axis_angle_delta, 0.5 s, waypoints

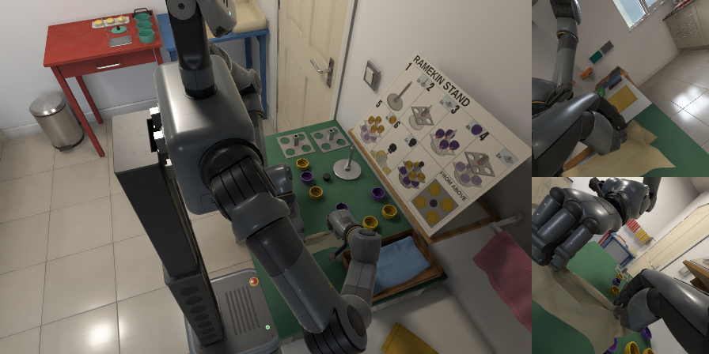R 381 -108 177, 11 25 -96, -1 97 25, 0, tips 17 44 121, 24 57 124, 6 56 123, -13 52 121. L 226 -109 169, 0 -25 -97, 0 97 -25, 0, tips 17 -43 121, 24 -57 124, 6 -58 124, -13 -52 121. Base. Camera 5 -607 1148, 18 62 -77, 95 -30 -1

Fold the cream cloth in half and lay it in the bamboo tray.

right position: 1.5 -6.5 0.0; rotation: 0.34 -0.89 -0.30 1.4; thumb: 0.4 2.1 -1.0; index: -0.1 -1.5 -0.6; middle: 0.0 -0.5 -0.2; ring: 0.0 0.0 0.0
left position: 1.4 -6.5 0.0; rotation: -0.72 -0.58 0.38 1.5; thumb: 0.4 -2.3 -1.1; index: -0.1 1.6 -0.7; middle: 0.0 0.8 -0.4; ring: 0.0 -0.1 0.0
base: 0.0 0.0 0.0
